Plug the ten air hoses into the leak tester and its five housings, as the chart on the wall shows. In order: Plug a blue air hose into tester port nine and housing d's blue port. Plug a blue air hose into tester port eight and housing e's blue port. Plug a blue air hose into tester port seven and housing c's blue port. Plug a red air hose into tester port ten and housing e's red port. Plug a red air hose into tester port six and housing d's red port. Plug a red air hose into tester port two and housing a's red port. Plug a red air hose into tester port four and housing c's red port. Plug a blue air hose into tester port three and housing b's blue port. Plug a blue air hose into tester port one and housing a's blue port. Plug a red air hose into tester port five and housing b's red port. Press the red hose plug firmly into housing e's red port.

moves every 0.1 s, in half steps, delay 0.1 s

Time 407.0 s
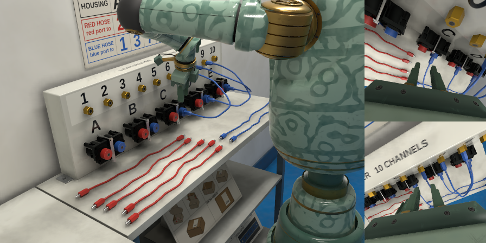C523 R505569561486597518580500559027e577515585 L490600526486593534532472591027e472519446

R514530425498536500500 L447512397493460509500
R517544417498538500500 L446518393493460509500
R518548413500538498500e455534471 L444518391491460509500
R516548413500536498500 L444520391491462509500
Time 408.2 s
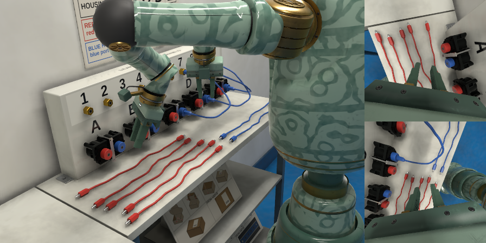C523 R514599512504598521598500483027e552538560 L456611459459591491455489589027e471522403

R491582487500538500500e495554475 L452522392488462503500e517534438
R483588504498538500500e502550480 L453526396488462503500e515530451
R480592514498536502500e506554485 L462542411486462500500e506528479
R480590518500534502500e506548485 L475558435488462501500
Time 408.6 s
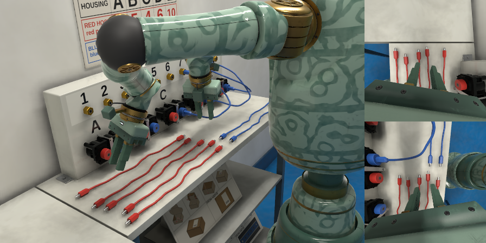C523 R511617511510598519590500456027e552550555 L447617438464589472433496574027e474528393

R480576518500530502500e504540482 L488562464490468501500
R482558516500524502500 L496558483492476499500
R487536513500514502500 L501544492494486499500
R493518507500506502500 L502524496498492500500
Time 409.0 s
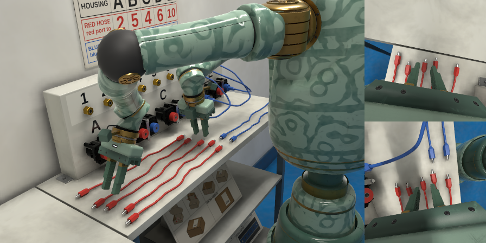C523 R508630514513598517581500441027e552557551 L445629432470587460420500561027e472535400

R496504502500502502500
hold
R500498500 L500500500
L500500500
hold
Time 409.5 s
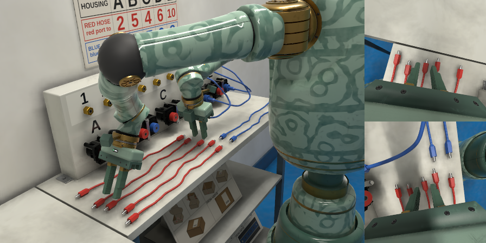C523 R507631514512598517580500440027e552557551 L445630432471587460420500559027e472535400

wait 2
R502502500 L500500500
R502506500 L500506502
R502516502 L498518502
R500526504 L498528502
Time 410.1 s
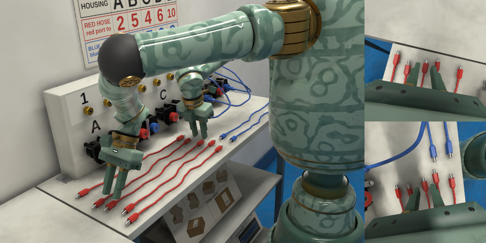C523 R507632514512598517580500440027e552558551 L445631433471587460420500559027e471536401

R500534504 L498532502
R500532502 L498532502500502502500
R500522502 L500522500
R500510500 L502510498500500500500
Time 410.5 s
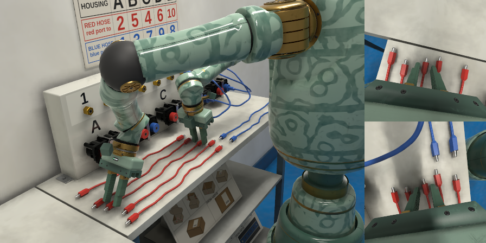C523 R507638515512598517580500440027e553561549 L444638433470587460420500560027e471540404

R500504500
hold
hold
R502502500500502500473 L500504498500500500473
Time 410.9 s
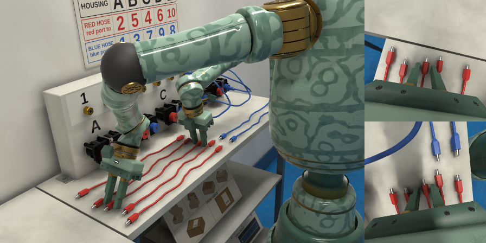C523 R507639515512598517580500440027e553562549 L445638433470586460420500560027e471540404

hold
R500502500500500500500
L498504500
hold
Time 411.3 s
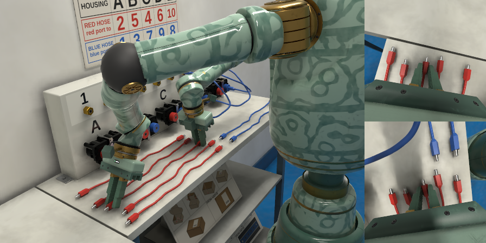C523 R507639515513598516580500440015e553562549 L445638433470586460420500560015e471540404

hold
L498502500
R500498500 L498500500
R500490500 L498490500
R500476500 L500478500
R500454500 L502456498
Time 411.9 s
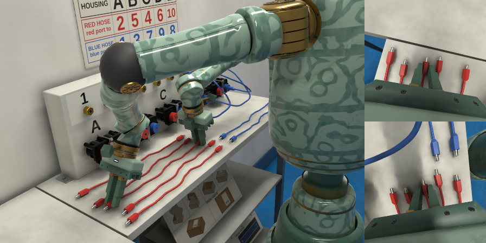C523 R507637515512598517580500440015e553560550 L444636433470587460420500560015e471539403

R500434500 L502434498
R500414500 L500414500
R500398500e491444523 L500398500
R500388500 L502388500498500500500
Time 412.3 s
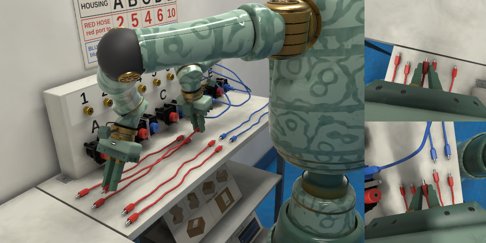C523 R507620515512598517580501440015e551550555 L444619433470587461420499560015e473530397

R502390502500498498500 L504390502498502500500
R503398508500492500500 L508398515498508500500
R504412517500486500500 L517414530500512502500
R505434531502480502500 L530436556500520502500
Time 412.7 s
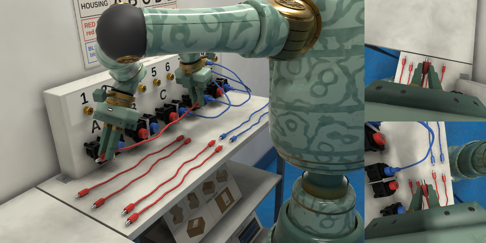C523 R507599517511598518583501445015e551536559 L446599436467587462423499564015e475521392

R505454543504472504500 L542456577500528502500
R508470553504468504500 L552470594502534502500
R510478557502466504500 L557478601504534502500
R510480555502466504500e537484546 L559482601504534500500
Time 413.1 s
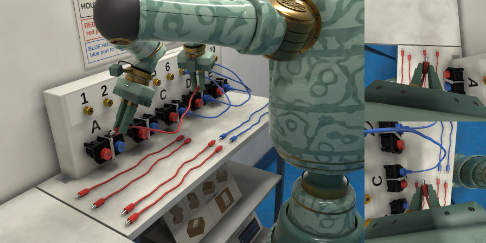C523 R509591527503598521593505464015e556529568 L456592454458586471439497579015e472515404

R508480555501466506500 L559484601504534500500
R508480555501466506500 L557484603504536500500
R508482555501466506500 L559484603504536500500
R510480555502466504500 L559482603504534500500
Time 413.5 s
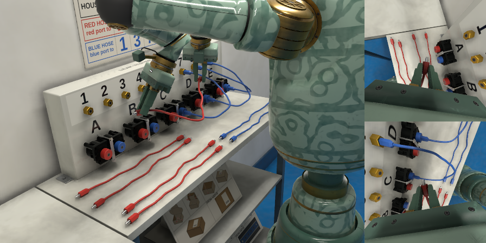C523 R510588539493598521599509489015e565525577 L468588476452586485462495592015e470512423

R510480555502466504500 L559482601506534501500
R510480553501466506500 L559482603506536501500
R508480553499466506500 L561482603504536500500
R508480553499466506500 L561482603504534498500
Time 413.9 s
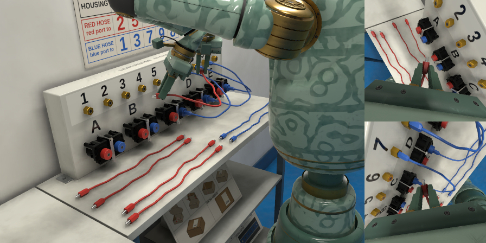C523 R512584550484597519598513514015e576522585 L480585497449586499486492599015e473509441

R510480555499466506500 L561482603506534499500
R510480553499466506500 L559482601506534499500
R510478551497466506500 L561482601506536501500
R510480551497466506500 L561482601504536500500
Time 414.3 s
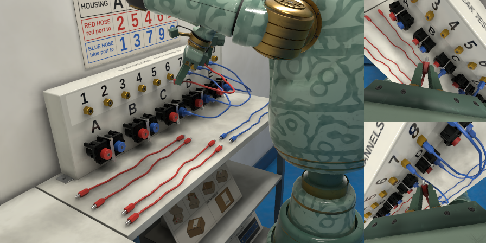C523 R514580561476596512591517538015e589521592 L493581519451586514510489599015e479508457

R510480553497466506500 L563482604504536498500e531512562
R510480553497466506500 L561482603506536499500e532512556
R510480551498466504500 L561482601506536499500e534514554
R511480549498466504500 L561480601506534499500e538508553
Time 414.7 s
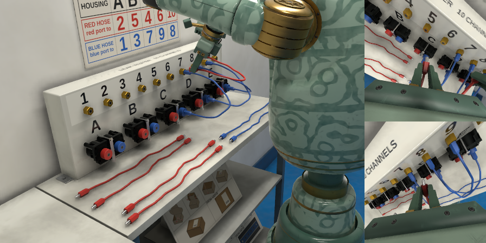C523 R516575573471596503578522559015e600521596 L506577541457586529535487593015e487510470

R513484550498468504500 L559486599504534496500e541512551
R511494546498470504500 L554496591504532498500e539518547
R510508537498474504500 L546506578504526498500e534526540
R505520527498482502500 L532518554504518498500e525530531
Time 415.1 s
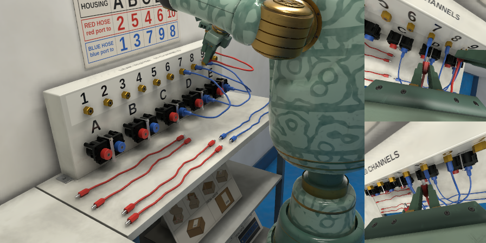C523 R518574582468595494562525574015e607523597 L518577560466586539554484583015e496513481

R504524515498488500500 L519524532504512498500
R501520506 L505522513
R500512500 L500512502
hold
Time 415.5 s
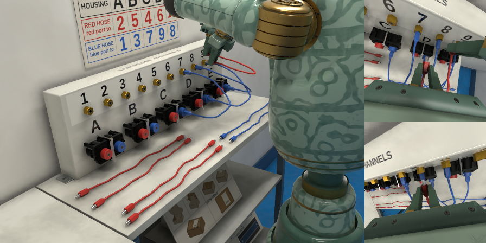C523 R518579584469595492558526577015e607525597 L520581564469585542559483579015e497517483

R502500498
hold
hold
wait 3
B500496500
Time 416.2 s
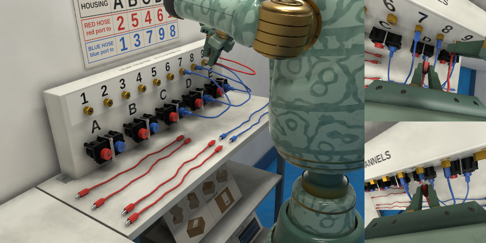C523 R518579584469595492558526577015e607525597 L520581564469585542558483579015e497517483

B499487500
B499476500
R506500505500500502500 L506500505 B499466500
B498459500
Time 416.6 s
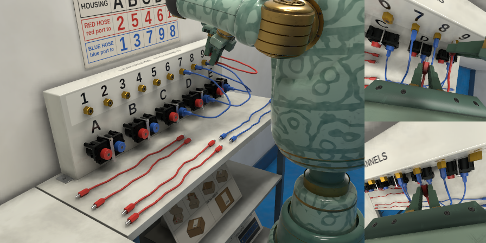C523 R521579588469595492558525577015e610525601 L523581567469585542558482579015e501517487

B497456501
B498456501
B498459500
B498466500
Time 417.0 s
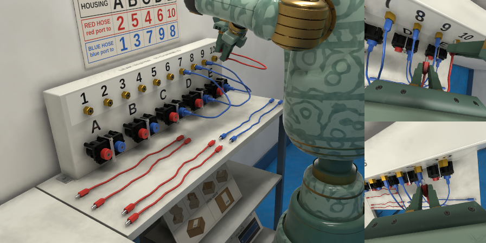C523 R534579604468594492558526577015e625525618 L536581583469585542558483579015e515517504

B499476500
B500487500
hold
hold
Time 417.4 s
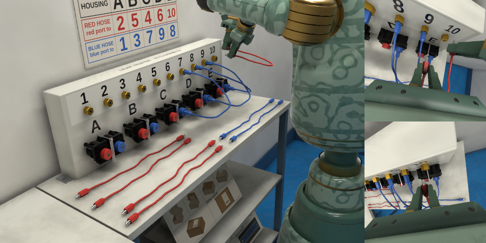C523 R540579611468594492558526577015e629525623 L542581590468585542558483579015e519517509

hold
R502498500
hold
hold
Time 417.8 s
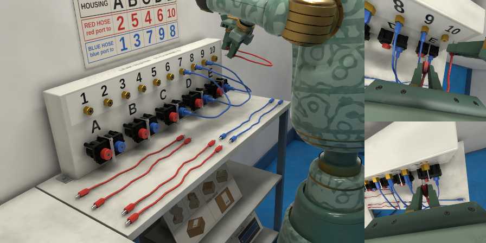C523 R539579610468594492558526577015e629525623 L542581590469585542558483579015e519518509

hold
hold
hold
hold
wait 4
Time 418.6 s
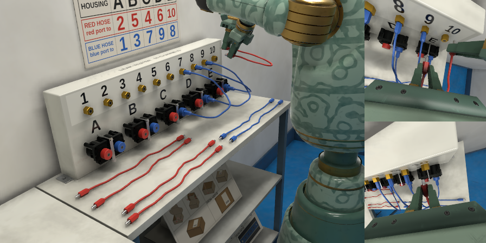C523 R539579610468594492558526577015e629525623 L541581590469585542558483579015e519517509

hold
L500502500
R500494498 L502508500
R502484498 L504524500
R502472498 L506542503
R502466498 L507566507
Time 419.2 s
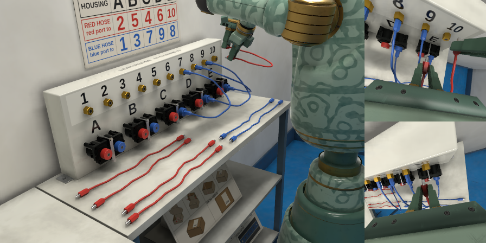C523 R539577610468594492558526577015e629524623 L542585590469585542558483579015e519519509

R500468498 L507586507
R500492498 L507596507
R500526498 L506596505
R500560500 L502594504
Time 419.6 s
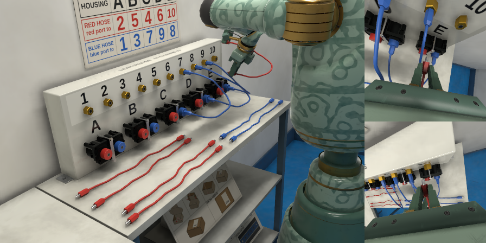C523 R539575610468594492558526577015e629523623 L543605592468585542558483579015e523533513

R496576502 L497584506e512566501
R494572501 L493566507
R492554499 L493548507
R496530500 L495526506
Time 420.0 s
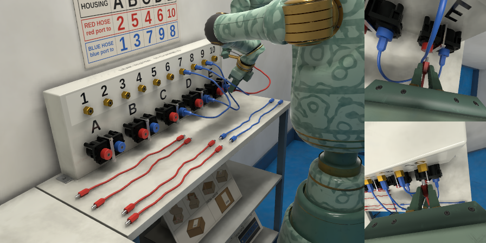C523 R538589610468594492558526577015e627530623 L542620593469585542558483579015e525544514

R498514500 L498510502
L498502500
hold
hold
hold
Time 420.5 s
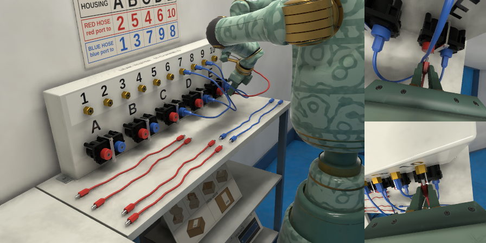C523 R538591610468594492558526577015e627531623 L542621594469585542558483579015e526545514

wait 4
R498500502500500498500 L496500502500502500500
R495500506 L492502503500504498500
R491500507498498498500 L489502505500504498500
R491500509 L489500505
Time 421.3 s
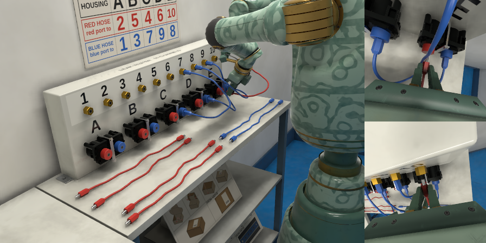C523 R537591611469595492558526577015e626531623 L540622594470585542560482578015e525545513

R491500509 L489500507500502500500
R489500509 L487500509
R485498510 L485498510
R485498510 L485498510
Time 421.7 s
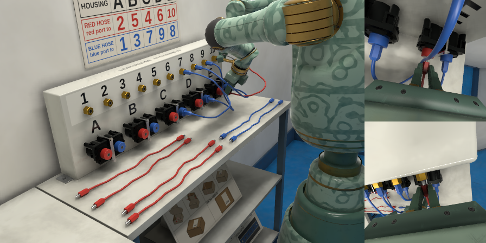C523 R535591613470595491558526578015e623531622 L538622596471586542561482578015e525546513

L485500510
R491500507 L489500509
hold
hold
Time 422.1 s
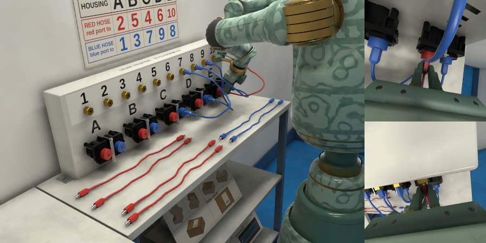C523 R534591614470595491558526578015e622531622 L537622596471586542560482578015e525546513

R489500509 L489500509
R485500512 L483500512
R480500516 L478500516
R476500517 L476500519502500502500
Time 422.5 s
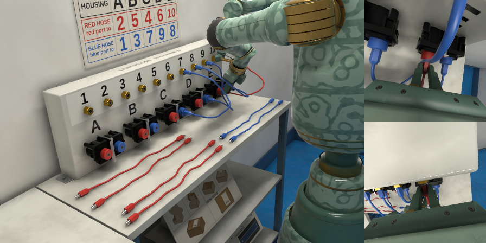C523 R533591614471595490558526578015e620531622 L537622597472586542560482578015e526546513

hold
hold
R489500509 L487502509
R496500504 L493500505
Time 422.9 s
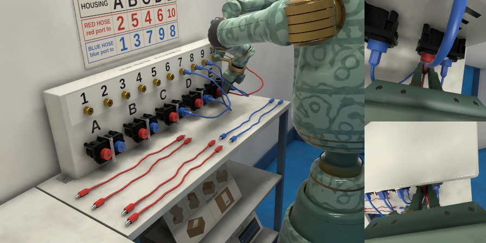C523 R533591615471595490558526578015e620531622 L536622597471586541560483578015e526546513

R500500500 L500500500
R504500496 L502500498
R504500496 L502500498
L502500498
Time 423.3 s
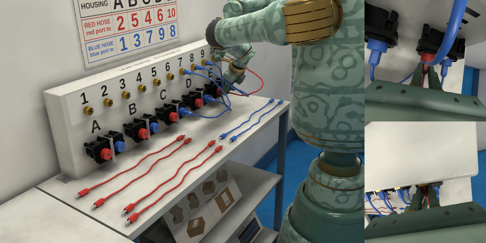C523 R533591615469595491557526578015e621531622 L536622597470586542560482578015e525546513

hold
hold
R502498498500500500500
hold
R502498498
hold
R502498498
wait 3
R502498498500500500512 L504500498500500500512
hold
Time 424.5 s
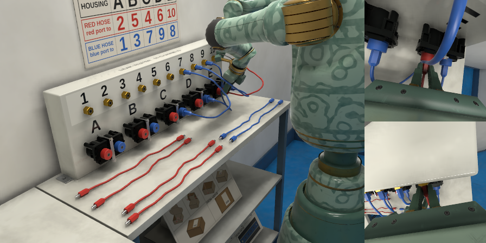C523 R533591615469595491557526578015e622531622 L536622597470585542560483578015e526546513

hold
hold
hold
R502498498 L500498498
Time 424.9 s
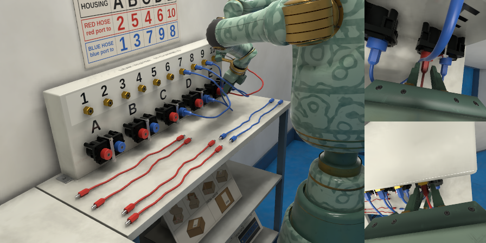C523 R533591614469595491557526578027e622531622 L537622597470585542560483578027e526546513

R506496497 L502496498
R508488499 L505488494
R510478501 L507478489
R512462503 L512460479
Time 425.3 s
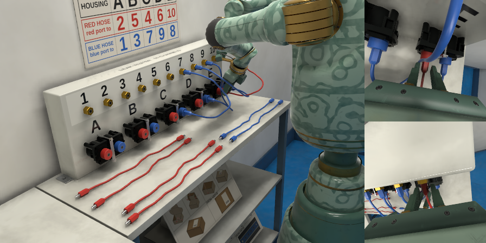C523 R534589614469595491557526578027e623530622 L537620596470585543561482578027e524544513

R514452504 L519442472
R516450502 L524426462
R516450502 L531412455
R516454504 L534404451498500500500
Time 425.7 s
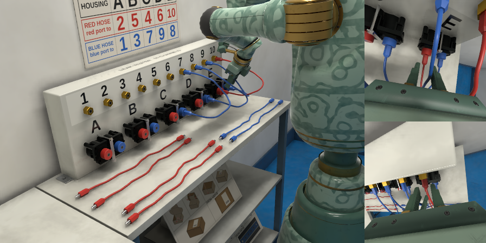C523 R537580615469595491557526578027e627525623 L541608590470585543560482578027e519532511

R514456504 L536400450
R514460502 L534400449e490428483
R514462500500502498500 L532404449498498500500e490432479
R515468494500506498500 L524416444498492500500e494436479
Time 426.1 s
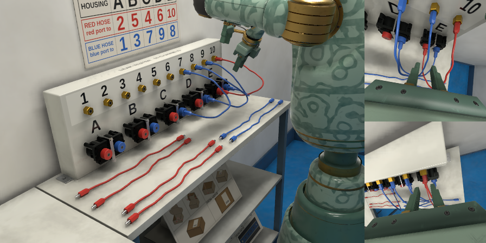C523 R540571616469595491558526578027e629521623 L548587580470585543561482578027e516516507

R514480483502512500500 L511436439498486502500e494444477
R516500468504522500500 L488466428498476502500e489460475
R520518450506530499500 L465498420496468502500e479482471
R519532436506536497500 L447524412494464501500
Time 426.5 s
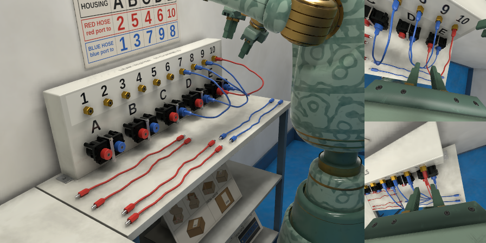C523 R543569611469595497567524571027e632520623 L549576566465586538550483585027e513508501

R520538428506538497500 L438536409494460501500
R523544422506538497500 L434542404496458502500
R525546422506538497500 L436544402496458502500
R525544422504538496500 L438544405494460501500
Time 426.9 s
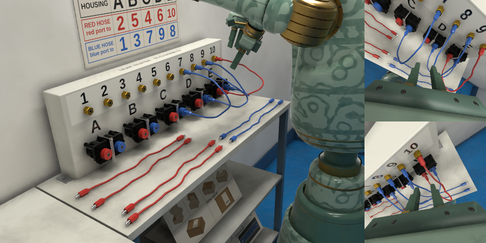C523 R548577596472595511584519551027e626522623 L536584547455586524525486596027e506509493

R525544422504538496500 L436544404494460501500e463526452
R523544422505538494500 L436542404494458501500
R525546422505538494500 L438544403494458499500
R525544422505538494500 L438542405494460499500
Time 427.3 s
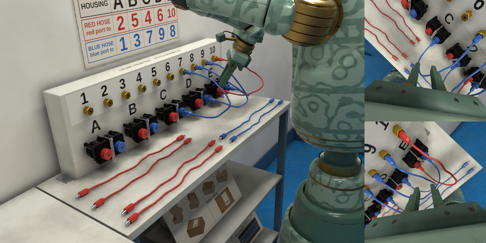C523 R553587580479596521595515527027e612524619 L523593528450586507496489599027e498514481

R527544421505540494500 L438542405494460499500
R527544421503538494500 L440542405496460500500
R527544421503538492500 L440544403496460500500
R527544421503538492500 L442542405494460499500e479532417
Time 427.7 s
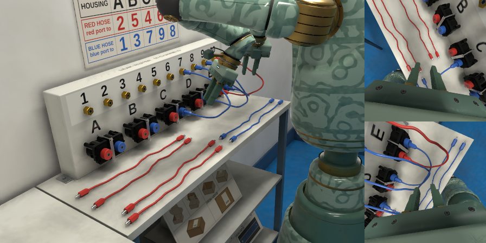C523 R558596564490595529599510499027e594530610 L510602507452587490468493594027e492519465

R527544419503538492500e426536437 L442540407494460499500
R527544419503538494500e435540436 L442542405496460500500
R529542419501538494500e445546433 L442542407496460500500
R529544421499538492500e455546437 L444540407496460498500
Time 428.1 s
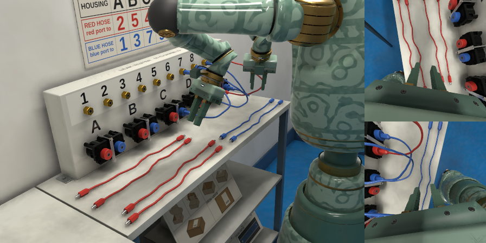C523 R563605550502595532597506475027e583537599 L499610490457587476445496583027e490524451

R522542426499536492500 L443538413496462498500
R511538441501532494500 L439536431496466498500
R494532461500528496500 L433530454496472498500
R468522496498518498500 L426518492498480500500
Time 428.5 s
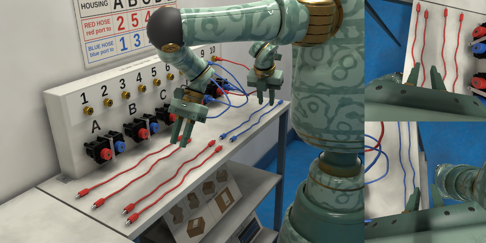C523 R567614534517594530586501449027e575548585 L485619471468587462423500563027e491530434

R449512522498510498500 L425510520500488500500
R446504536 L436504535
R454500533 L452500533
R471498521 L471498521
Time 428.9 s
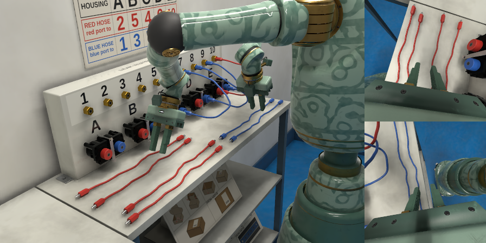C523 R557617538520594529582500443027e575547586 L470622475472587459418501557027e490531440

R487500509 L489498511
L498498504
hold
R502498500
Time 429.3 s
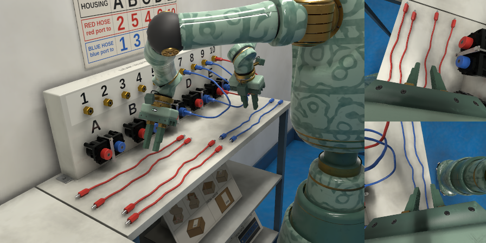C523 R555617540520594528582500443027e575547586 L468622477472587459418500557027e490531441

hold
B500501500
B500506500
B500515500
B500525500
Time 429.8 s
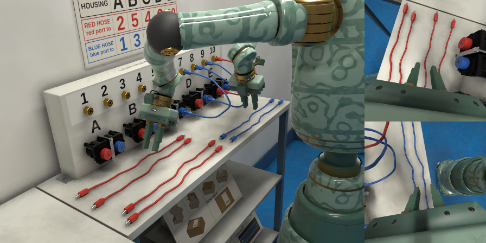C523 R553617538520594528582500443027e573546584 L466621475471587459418500557027e488531438

B500534500
B500541500
B500547500
B500550500
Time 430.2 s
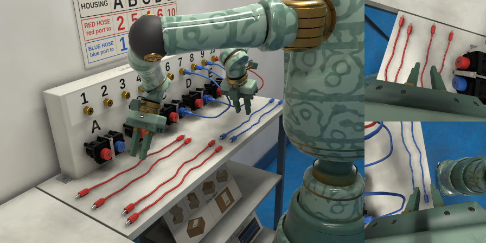C523 R543617524520594528582500443027e563546571 L456621461471587459418500557027e478531425

B500551500
B500550500
B500548500
B499542500
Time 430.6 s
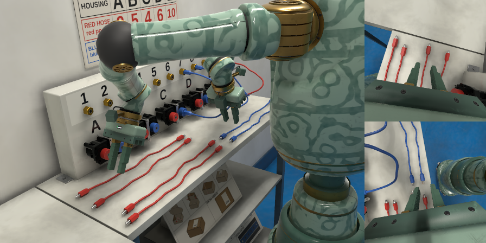C523 R531617507520594529582500443027e551546554 L443622444472587459418500557027e466531408

B499534500
B500525500
B500515500
hold
